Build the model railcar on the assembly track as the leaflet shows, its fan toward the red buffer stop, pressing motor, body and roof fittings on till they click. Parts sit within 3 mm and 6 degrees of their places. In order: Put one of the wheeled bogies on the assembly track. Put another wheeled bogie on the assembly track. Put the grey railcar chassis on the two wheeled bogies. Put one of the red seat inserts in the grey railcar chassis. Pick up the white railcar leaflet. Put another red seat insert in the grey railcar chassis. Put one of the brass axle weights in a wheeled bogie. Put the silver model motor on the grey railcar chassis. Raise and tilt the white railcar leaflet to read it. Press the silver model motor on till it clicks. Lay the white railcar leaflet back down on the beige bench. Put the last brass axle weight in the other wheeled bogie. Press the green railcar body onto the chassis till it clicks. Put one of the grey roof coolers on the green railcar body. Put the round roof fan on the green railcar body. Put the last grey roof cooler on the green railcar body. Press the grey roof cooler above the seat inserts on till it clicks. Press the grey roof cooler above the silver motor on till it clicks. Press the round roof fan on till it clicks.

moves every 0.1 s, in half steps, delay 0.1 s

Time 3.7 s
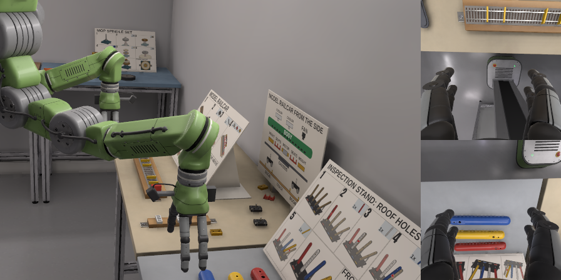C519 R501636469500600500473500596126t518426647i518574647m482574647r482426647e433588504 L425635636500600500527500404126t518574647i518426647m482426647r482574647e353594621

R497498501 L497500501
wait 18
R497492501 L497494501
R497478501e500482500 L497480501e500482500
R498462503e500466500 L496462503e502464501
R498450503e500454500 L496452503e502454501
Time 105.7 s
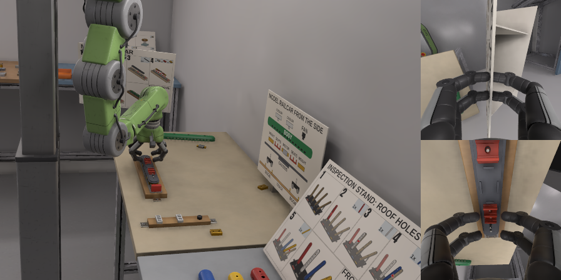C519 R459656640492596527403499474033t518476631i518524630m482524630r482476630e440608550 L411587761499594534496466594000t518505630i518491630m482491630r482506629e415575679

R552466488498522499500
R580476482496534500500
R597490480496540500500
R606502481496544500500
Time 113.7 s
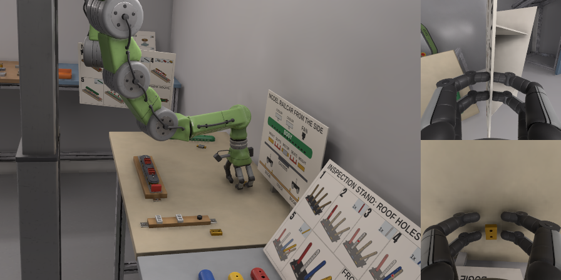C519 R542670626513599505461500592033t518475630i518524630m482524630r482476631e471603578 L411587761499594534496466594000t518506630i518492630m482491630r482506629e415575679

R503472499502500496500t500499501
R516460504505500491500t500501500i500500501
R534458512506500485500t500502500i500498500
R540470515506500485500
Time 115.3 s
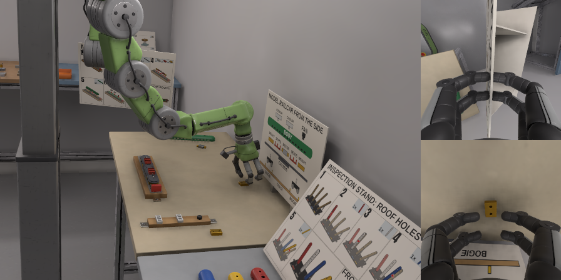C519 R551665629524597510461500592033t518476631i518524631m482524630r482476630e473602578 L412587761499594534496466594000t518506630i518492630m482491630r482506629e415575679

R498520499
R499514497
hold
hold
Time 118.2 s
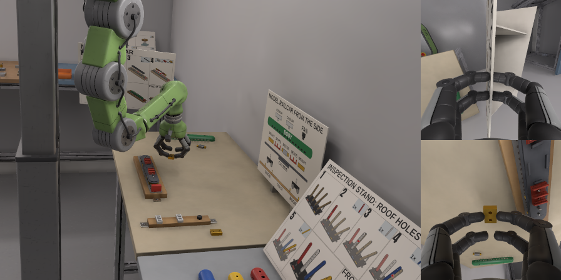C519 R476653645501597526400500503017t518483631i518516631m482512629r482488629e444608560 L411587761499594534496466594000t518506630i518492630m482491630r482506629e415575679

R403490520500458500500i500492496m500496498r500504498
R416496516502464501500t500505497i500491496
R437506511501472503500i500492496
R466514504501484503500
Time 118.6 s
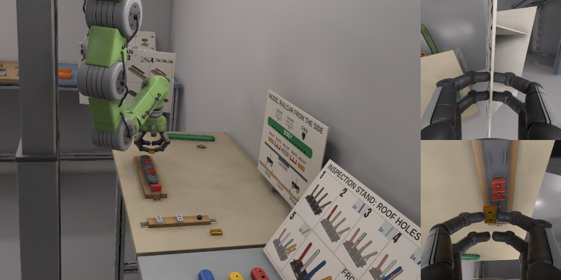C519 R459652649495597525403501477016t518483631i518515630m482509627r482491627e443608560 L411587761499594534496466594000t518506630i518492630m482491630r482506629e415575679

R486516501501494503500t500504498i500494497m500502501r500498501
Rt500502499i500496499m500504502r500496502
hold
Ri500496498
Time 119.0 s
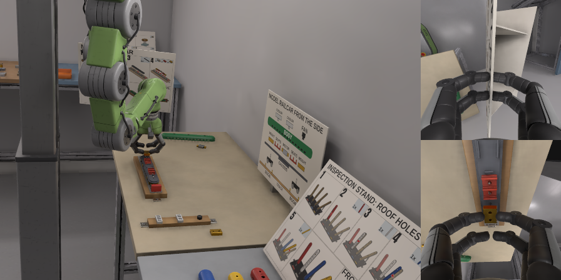C519 R457654649493597525403500475017t518483631i518516631m482512629r482489629e443608560 L411587761499594534496466594000t518506630i518492630m482491630r482506629e415575679

hold
R499500497t500501501i500501501m500502502r500498502
hold
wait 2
R499482497t500495500i500506500m500506500r500494500
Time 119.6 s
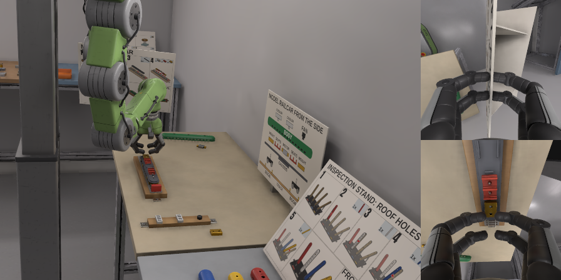C519 R457654649493596525403500475012t518486631i518514631m482514631r482486631e443608560 L411587761499594534496466594000t518506630i518492630m482491630r482506629e415575679

R499468497t500492500i500509500m500509500r500491500 Lt500485491i499528469m499528469r499475482
R501462498501498498500
R499468497i500504500
R499480497
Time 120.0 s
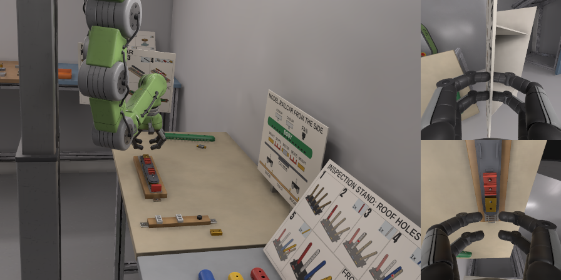C519 R457648649493596526403500474028t518478631i518522631m482522631r482478631e443607561 L411587761499594534496466594000t518506630i518492630m482492630r482506629e415575679

hold
hold
hold
B500501501
B501507510
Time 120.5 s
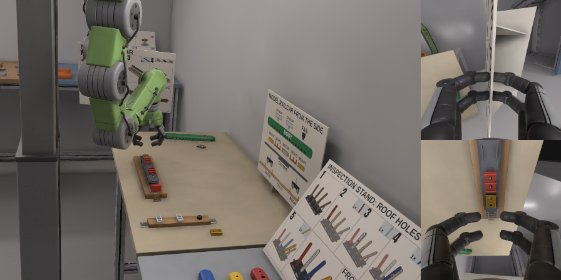C519 R457647649493596526403500474029t518478631i518522631m482523631r482477631e443607561 L411587761499594534496466594000t518506630i518492630m482492630r482506629e415575679

B502519525
B503533542
B504543554
B504547560
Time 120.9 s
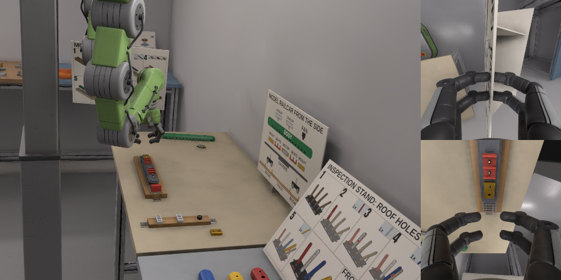C519 R451647660491596526406500466029t518478631i518522631m482523631r482477631e445607577 L397586768495594535488465593000t518506631i518492629m482492629r482506630e404575691

B504545558
B503538549
Lt501484489i499528470m499527470 B502528536
B501514518
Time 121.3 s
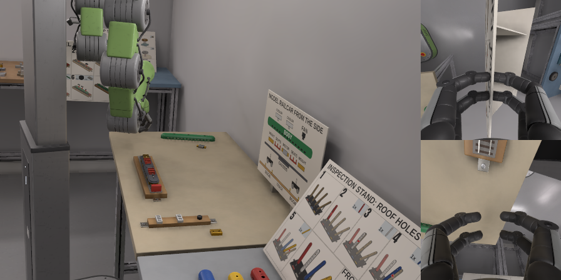C519 R436647687488597522413500451029t518478631i518522631m482523631r482477631e445607597 L365589786491594532474467591000t518506630i518492629m482492629r482506630e388575704

Lm499527471r499474481
hold
hold
hold
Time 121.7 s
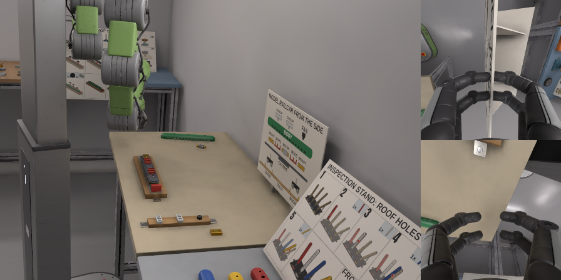C519 R435647686487596523413500450029t518478631i518522631m482523631r482477631e445607598 L363586783490594533472465590000t519506630i518492629m482492629r482507630e387575705

hold
hold
hold
Li499528471r499474480
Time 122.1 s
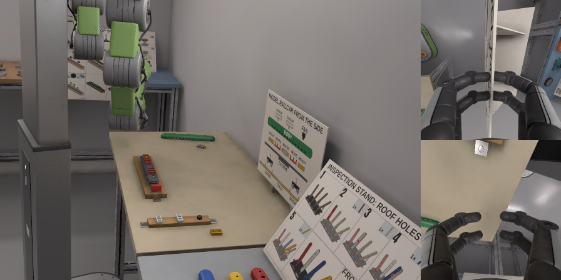C519 R435647688487597523414500450029t518478631i518522631m482523631r482477631e445607599 L362588785490594532472466590000t519506630i518492629m482492629r482507630e387575706

hold
hold
R517502502500512500500
R534506510500526500500
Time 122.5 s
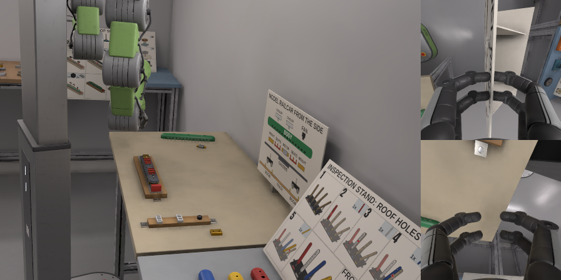C519 R435647687487596523413500450029t518478631i518522631m482523631r482477631e445607599 L362587784490594533472466590000t519506630i518492629m482492629r482507630e387575705

R550508514500542500500
R560508516500554500500
R565510515500562500500
R568510515501564499500
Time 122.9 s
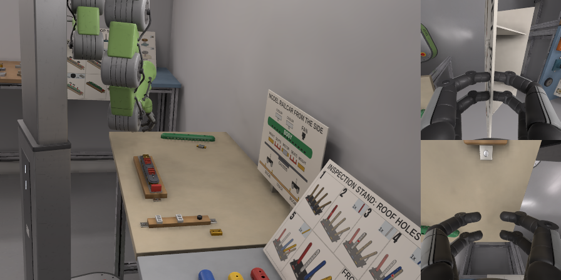C519 R446649691495597526402500481029t518478631i518522631m482523631r482477631e445608601 L362587785490594532472466590000t519506630i518492629m482492629r482507630e387575705

R568510515501562499500
R567508517500562500500
R566510518500562500500
R566512518499562499500
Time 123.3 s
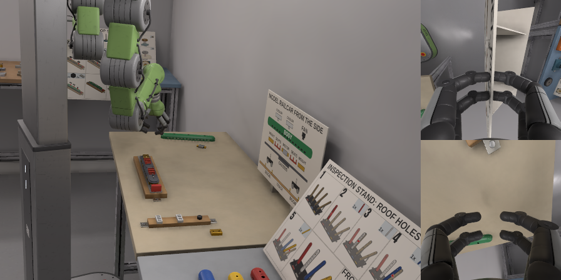C519 R461651695506597525404499527029t518478631i518522631m482523631r482477631e446608605 L362587784490594533472466590000t519506630i518492629m482492629r482507630e387575705

R568510518500564497500
R567508517501564499500 Lt499484489m500527473r500474479
R567508517501562499500
R567508517500562500500
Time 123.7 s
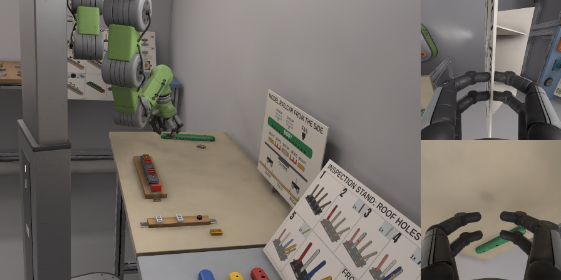C519 R476654699517597520425500567029t518478631i518522631m482523631r482477631e449607614 L362587784490594532472466590000t519506630i518492629m482492629r482506630e387575705

R568510518500562500500
R568510518501562499500
R568508518500562497500
R567508517500562500500
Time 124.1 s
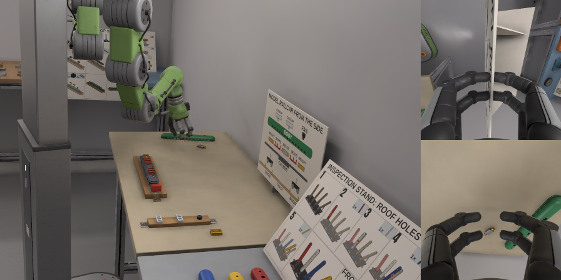C519 R490656703524597510462500593029t518478631i518522631m482523631r482477631e454604625 L362587784490594533472466590000t519506630i518492629m482492629r482506630e387575705

R566510518500562500500
R567512517501562499500
R563510515501558499500 Lt500484488i500527472r500474478
R554512513501550499500
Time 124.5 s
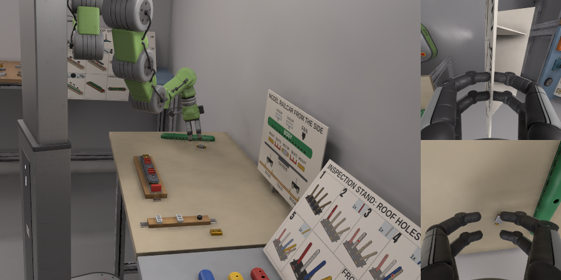C519 R505659707526597498507500600029t518478631i518522631m482523631r482477631e462597637 L362587784490594533472466590000t519506630i518492629m482492629r482506630e387575705

R538514509501536499500
R524516506501522499500
R513510501
hold
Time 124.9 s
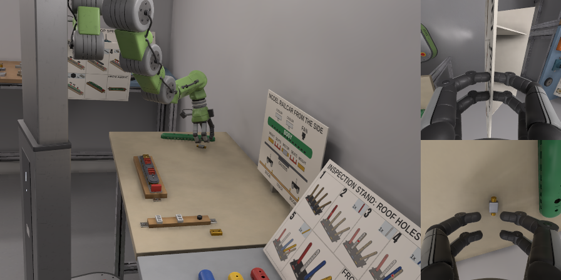C519 R512662709525597492530500595029t518478631i518522631m482523631r482477631e466593644 L362587784490594533472466590000t519506630i518492629m482492629r482506630e387575705

R498498496501500501500
hold
hold
hold
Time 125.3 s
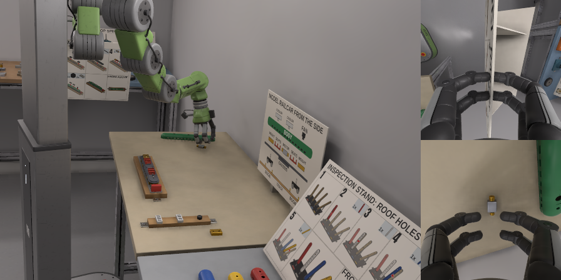C519 R512662709524597492530500595029t518478631i518522631m482523631r482477631e466593644 L362587784490594532472466590000t519506630i518492629m482492629r482506630e387575705

hold
hold
R497498497
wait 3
R500508500
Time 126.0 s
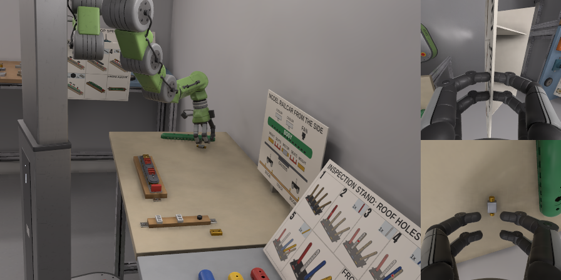C519 R512662709524597492530500595029t518478631i518522631m482523631r482477631e466593643 L362587784490594532472466590000t519506630i518492629m482492629r482506630e387575705

R500516503
R499522501500500497500
R499522499 Lt500483487i500527473m500527474r500473477
R499520499
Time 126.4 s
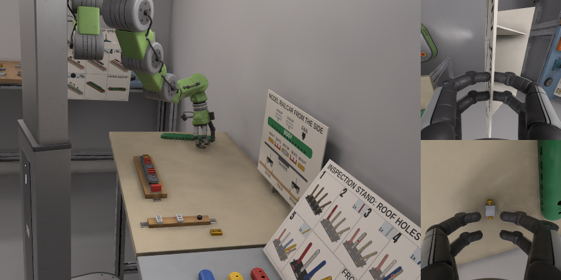C519 R512666710525596492530500595029t518478631i518522631m482523631r482477631e466592645 L362587784490594532472466590000t519506630i518492629m482492629r482506630e387575705

R500514497
hold
hold
Rt500503500i500498500m500497499r500503499
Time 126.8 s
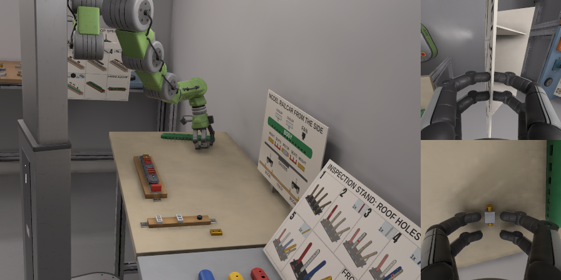C519 R512669710525596492530500595028t518478631i518522630m482523631r482477631e466592645 L362587784490594533472466590000t519506630i518492629m482492629r482506630e387575705

Rt500505500i500492500m500495499r500505499
R500500497t500505500i500493500m500495500r500505500
Rm500495500r500505500
Rt500502500i500496500m500495500r500505500
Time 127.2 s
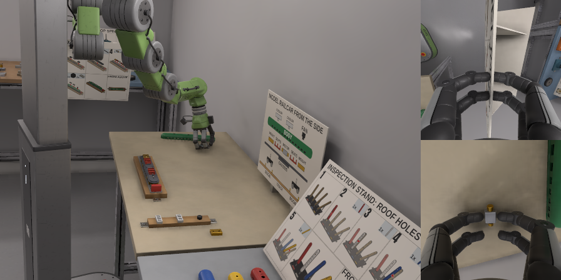C519 R512669710525596492530500595017t518483630i518516630m482518630r482482630e467592645 L362587784490594532472466590000t519506630i518492629m482492629r482506630e387575705

Rt500497500m500495500r500505500
Rt500500499i500497498m500497498r500503498
Rt500504498i500493496m500494496r500506496
R500496497t500507496i500490494m500491494r500509494
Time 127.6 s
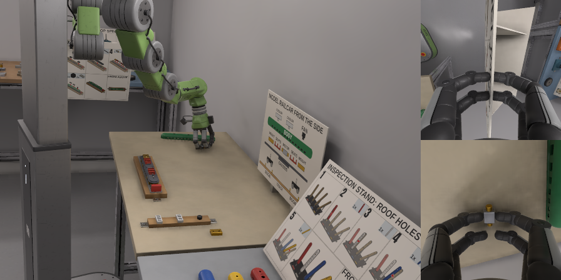C519 R512669710525596492530500595016t518482630i518514629m482513629r482487629e466592645 L362587784490594532472466590000t519506630i518492629m482492629r482506630e387575705

R500484494t500505498i500493497m500494497r500506497
R500470489500502500500t500505499i500494499m500499501r500501501
R498462468500506500500t500503500i500495500m500502503r500498503
R497456442500508500500t500504499i500494498m500500501r500500501
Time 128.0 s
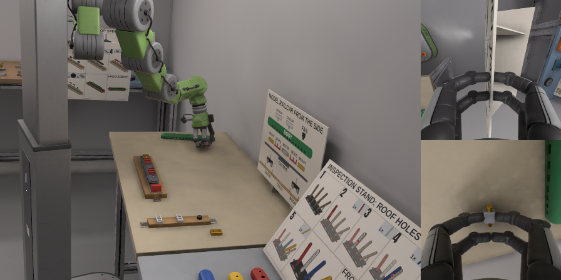C519 R512665709525596492531500595014t518484630i518513630m482508627r482492627e465594642 L362587784490594532472466590000t519506630i518492629m482492629r482506630e387575705

R495456418500512500500t500505497i500492495m500499499r500501499 Li500527474m500526475r500473476
R496454405500514500500i500491495m500498499r500502499
R496456400499514501500t500508497i500489496m500496499r500504499
R496458400499514501500i500489495m500496499r500504499
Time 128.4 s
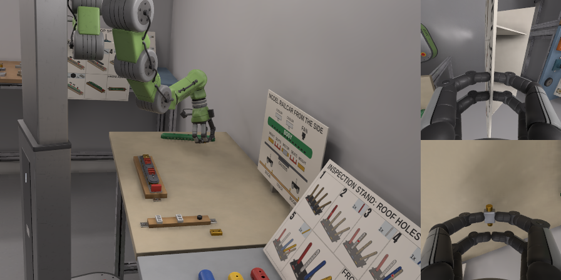C519 R511656692525597491539499592013t518484630i518513630m482507627r482493627e461602627 L362587784490594532472466590000t519506630i518492629m482492629r482506630e387575705

R496460400497514500500
R498462401497514500500t500506498i500490496m500499500r500501500
R496464411497514500500t500505498i500492497m500500501r500500501
R498470424497512500500t500504498i500493497m500502501r500498501
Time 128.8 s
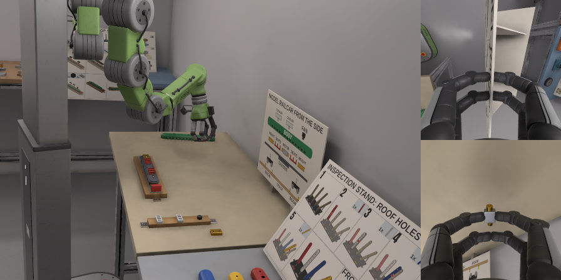C519 R511647672523597489547499588013t518484631i518513631m482507628r482493628e456605613 L362587784490594532472466590000t519506630i518492629m482492629r482506630e387575705

R499478443497508500500t500503498i500494497m500502501r500498501
R499486460497506500500i500495498m500502501r500498501
R499492477t500503499m500502501r500498501
Rt500503499i500496498
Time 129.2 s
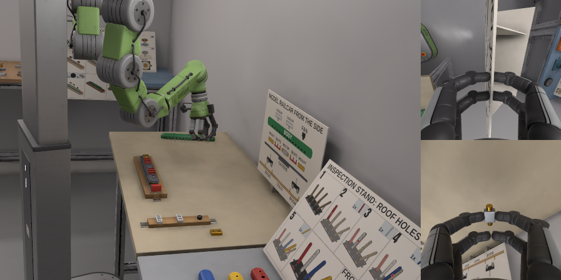C519 R510643661523596487552499585014t518484631i518514632m482509629r482491629e454605608 L362587784490594532472466590000t519506630i518492629m482492629r482506630e387575706

hold
Rt500503499m500501501
Rr500499501 B500501499
Ri500496498m500501500 B496503493
